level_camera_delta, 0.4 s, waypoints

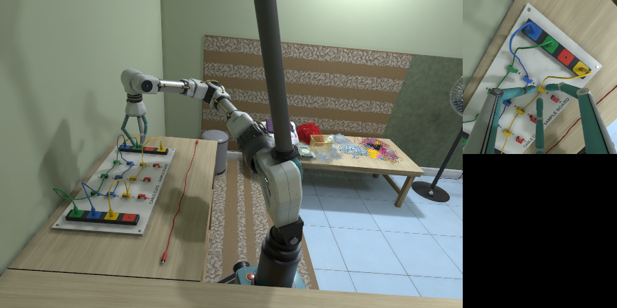R -368 618 1122, -1 100 0, 100 1 10, 25, tips 0 -16 199, 18 10 199, -18 10 199. Base. Camera 732, 4 49 87, 100 -8 0

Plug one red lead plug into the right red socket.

R456489417500512500490t500503499i495497500m506497499 B500500500
